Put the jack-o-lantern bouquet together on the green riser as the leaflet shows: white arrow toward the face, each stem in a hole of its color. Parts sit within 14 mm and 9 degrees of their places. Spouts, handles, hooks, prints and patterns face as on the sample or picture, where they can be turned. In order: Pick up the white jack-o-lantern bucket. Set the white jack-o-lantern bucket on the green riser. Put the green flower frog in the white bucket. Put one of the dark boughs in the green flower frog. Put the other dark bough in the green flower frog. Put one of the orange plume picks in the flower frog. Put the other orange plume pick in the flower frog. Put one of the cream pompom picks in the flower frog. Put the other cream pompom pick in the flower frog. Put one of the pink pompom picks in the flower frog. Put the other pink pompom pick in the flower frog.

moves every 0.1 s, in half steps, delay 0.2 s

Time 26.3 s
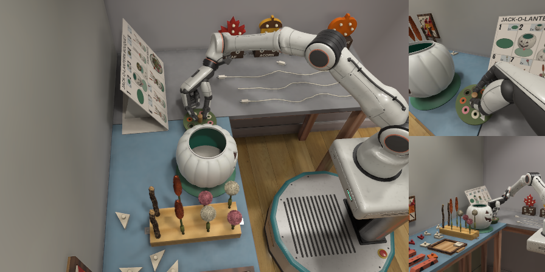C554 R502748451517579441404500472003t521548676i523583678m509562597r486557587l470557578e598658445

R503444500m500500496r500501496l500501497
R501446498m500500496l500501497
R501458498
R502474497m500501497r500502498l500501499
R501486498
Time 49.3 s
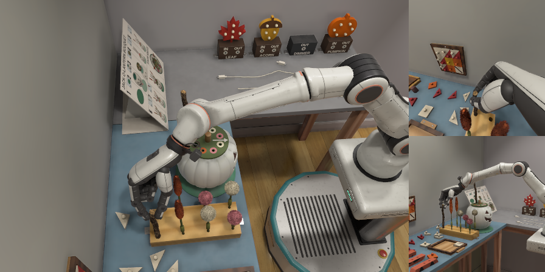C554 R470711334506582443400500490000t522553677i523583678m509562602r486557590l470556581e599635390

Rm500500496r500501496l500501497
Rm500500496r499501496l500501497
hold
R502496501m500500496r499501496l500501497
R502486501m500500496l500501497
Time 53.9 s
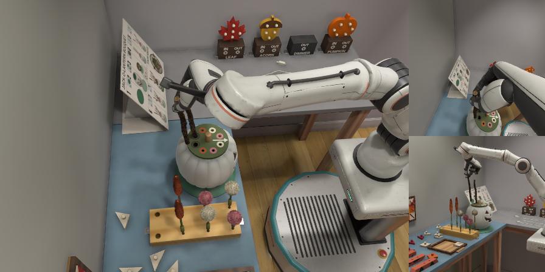C554 R488657387457588517518490598000t522553676i523583678m509564590r486560580l469560572e610629378

R503502502500502500500
hold
hold
hold
R518504503502500497500
R533510502504500495500
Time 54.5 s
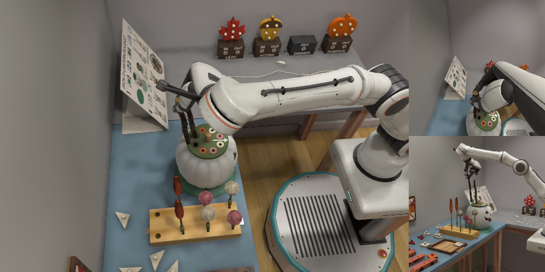C554 R488658387458588520523489597000t522553676i523583678m509564590r486560580l469560572e607632377

R527512500
R512512501
R505518504
R505520504
R506520505
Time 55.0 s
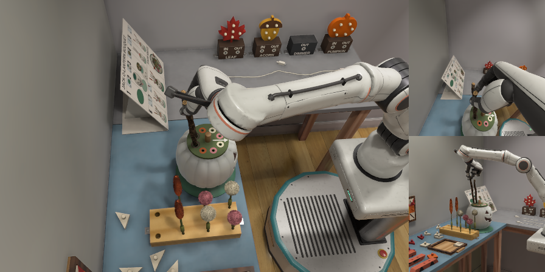C554 R493661387459589522523487596000t522553676i523583678m509564590r486560580l469560572e611628378

R506522505
R505518504
R506512502
R503504502
hold
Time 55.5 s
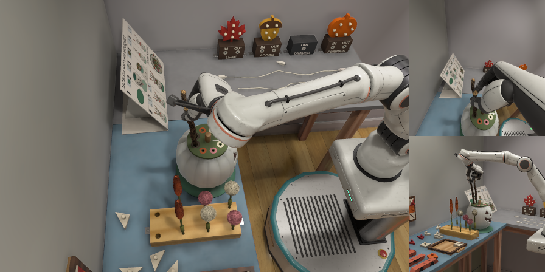C554 R493667388460589522523487596000t522553676i523583678m509564590r486560580l469560572e613626378

hold
hold
R503500502t501506498i501494498
R503502502t499500500i500499500
Rt500499500i500501500
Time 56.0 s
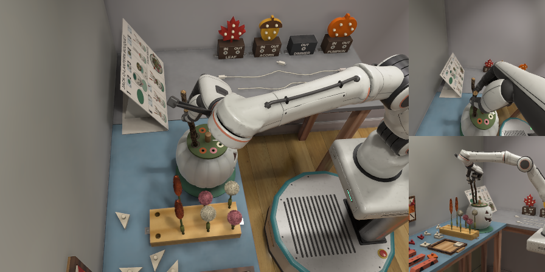C554 R493668388460589522523487596000t522553676i523583678m509564590r486560580l469560572e613626378

Rt500499500i500502500
Rt500498500i499502500
Rt500498500i499503500
Rt500492500i499506500m500498504r500500504l501498504
Ri499505500m500496506r500498505l500498504
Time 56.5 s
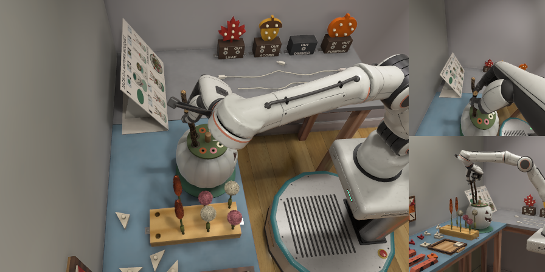C554 R494668388460589522523487596003t522550677i523586678m509564590r486560580l469560572e613626378

Rt500494500m500499510r500496507l501497508
R504496501m500500506r500498508l500499505
R512480497t500493500i500506500m500500504l501500505
R521464491499498502500t500488500i500511500m499500503r500501505l501500502
R530460482498492506500m499500503r500500503l501500502
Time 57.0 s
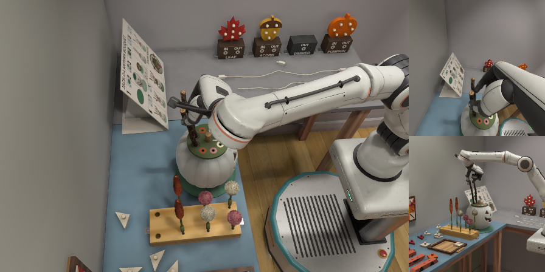C554 R494668388460589522523487596013t521542677i522591678m510561599r486557589l469557580e613626378

R533476472497484508500m500500503r500500503l500500502
R528516458495478511500m500500503l500500502
R519556450493478512500m500500503l500499502
R512578447495478511500m500501503
R509582447495478511500l501499501
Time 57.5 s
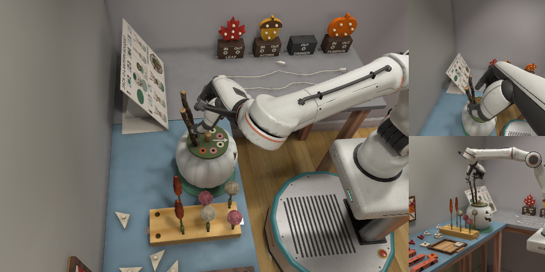C554 R500665379451586513511491599030t521531677i522602678m509561603r486557594l469557583e625619381

R505580449492476511500m500501501
R499580450492474511500
R493574452491472513500
R485570457491470513500
R481558469492474511500
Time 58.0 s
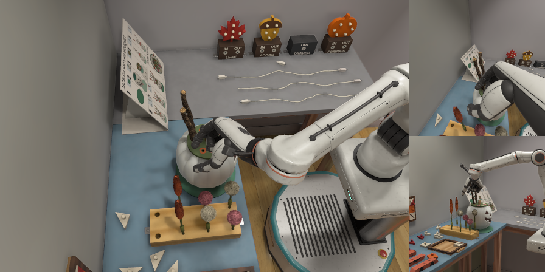C554 R500687363440580497490496599030t521530677i522603678m509562605r486557594l470555584e634615382

R481544481494482508500
R488526493496490505500
R493512500
R499502502499498502500
hold
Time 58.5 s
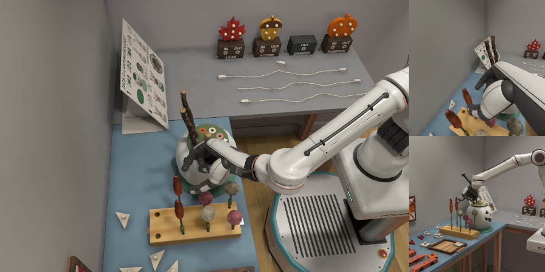C554 R495700356436575482473500596030t521530677i522603678m509562605r486557594l470555584e634615382

hold
hold
R487518498t500503500i500497500
R473536493t500505500i500495500
R470538493
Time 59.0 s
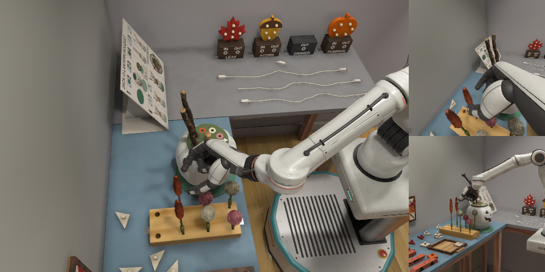C554 R495700356435574482473500596030t521530677i522602678m509562605r486557594l470555584e633615382

R476524495500500500500t500504500i500495500
R487514498t500504500i499495500
R493508500i499495500
Rt500504500i500494500
Rt500504500i500494500
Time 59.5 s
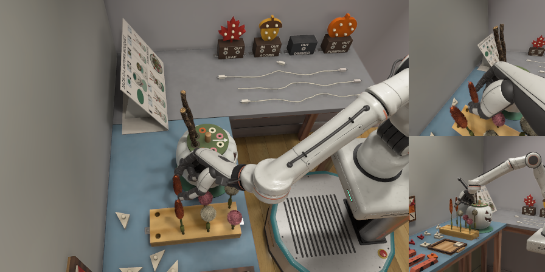C554 R488709354436575482473500596020t522537677i522595678m509562605r486557594l470555584e625619378

Rt500504500i501494500
Rt500504500i501494500
Rt500504500i501494500
Rt499504500i500494500
Rt499504500i500494500
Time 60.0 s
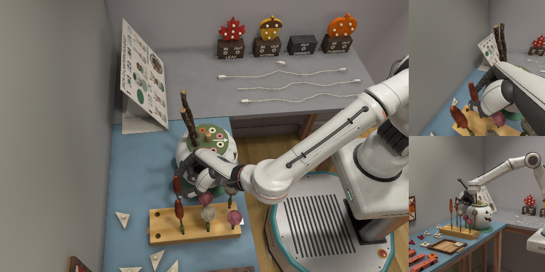C554 R488709354436575482473500596010t522543677i523587679m509562605r486557594l470555584e625619378

Rt500501500i500497499
Rt501506498i501493497m500500498r500500498l500500498
Rt501511497i502489496m500499495r500500496l501500496
Rt501513496i502488496r500500496
Rt501513496m500500495r500500496l501501496
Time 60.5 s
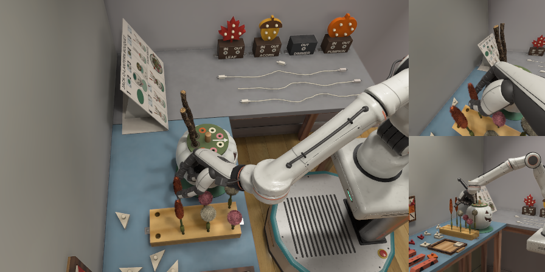C554 R488709354436575482473500596007t522544677i523582678m509562605r486557593l470556583e625619378

Ri502488496m500500495r500500496l501501496
Rr500500496
Rm500500496r500501496l500501497
Rm500500496r500501496l500501497
hold
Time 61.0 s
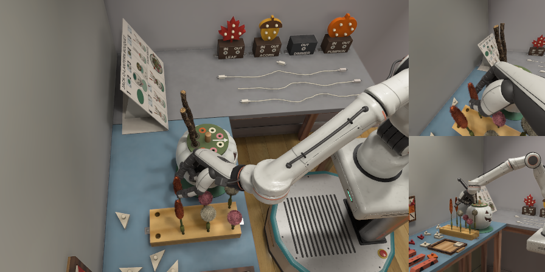C554 R488709354436575482473500596005t521545676i523582678m509562597r486557586l471557577e625619378

R502496501m500500496r499501496l500501497
R502486501
R503474502m500501497r499501497
R503456502m500501497r500502498l500501499
R503446502
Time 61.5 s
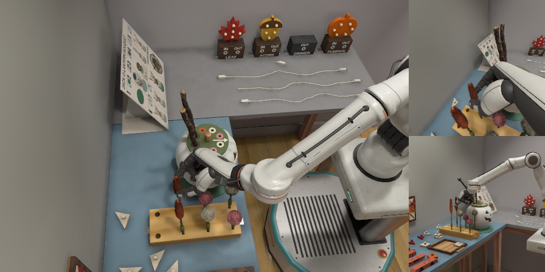C554 R488707354436575482473500596005t521545676i523582678m509562592r486558581l469558573e625619378

R502450501
R500460503m500501499r499502499
R500476503
R503488502
hold
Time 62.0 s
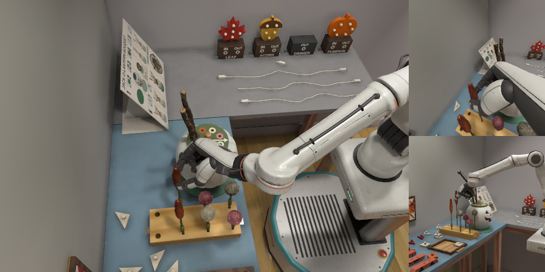C554 R488696354436575482473500596006t521545676i523582678m509564589r486560579l469559572e629617380

hold
hold
R520470530497506498500
R539442556492510497500
R547422564490512497500
R541424559491512496500
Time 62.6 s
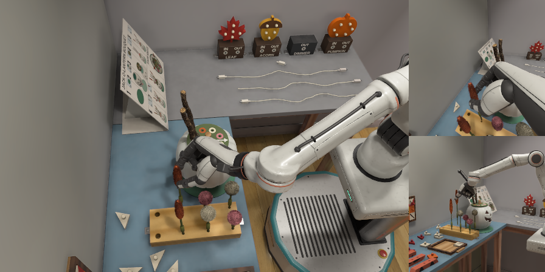C554 R489694356436575483474501597006t521545676i523582678m509564589r485561579l469559572e631616381

R533422556491512496500
R529422558489512495500
R523422564488512496500
R516426569490512497500
R511430577492510497500t502512497
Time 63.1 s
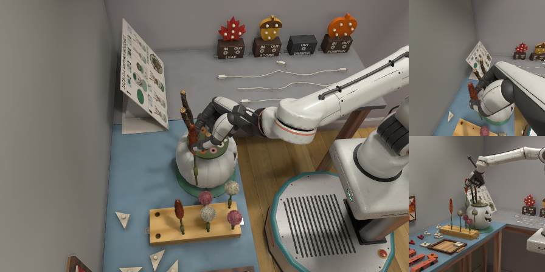C554 R500672372436575482485511598006t521545676i523582678m509564589r485561579l469559572e645611390

R505436578494510495500
R500442584494510495500
R498452588494510495500
R496462594496510495500
R491472597496508495500
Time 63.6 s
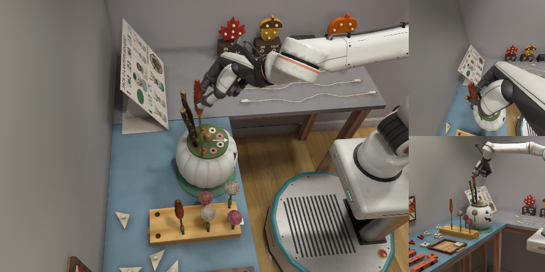C554 R502654392437576481495520598007t522545676i523582678m509564589r485561579l469559572e649610394

R488492595495510494500
R485512588495512494500
R488532563496510495500
R492540534498508496500
R496528512
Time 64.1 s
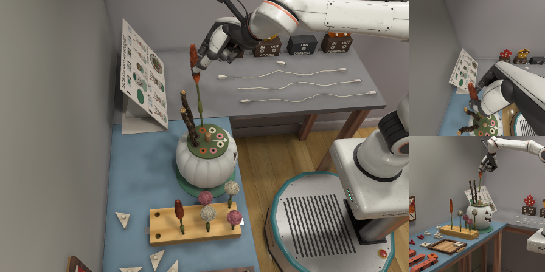C554 R499650417441578482505526597007t522545676i523582678m509564589r485561579l469559572e642611397

R499516502500502500500
hold
hold
hold
R508508506
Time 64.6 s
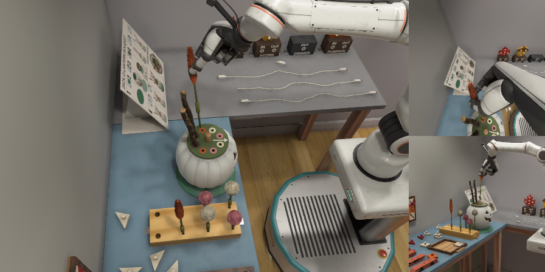C554 R497657422441579483509527596007t522545676i523582678m509564589r485561579l469559572e639612398

R512518511
R510518507
R507514500
R506516495
R505518494
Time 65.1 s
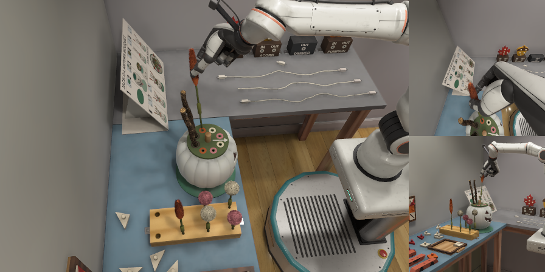C554 R499660423441579483508527596007t522545676i523582678m509564589r485561579l469559572e641611398

R506518492
R507522490
R506518492
R504512495
R502506497
